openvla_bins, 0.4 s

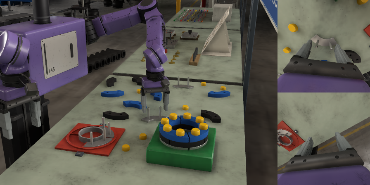R -306 91 911, 0 93 36, -62 29 -73, 76. L 62 60 1350, 1 93 37, -98 8 -18, 77. Base. Camera 595, 0 -93 -36

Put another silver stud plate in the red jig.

128 128 128 128 128 128 206 128 130 129 128 128 128 208 128 128 128
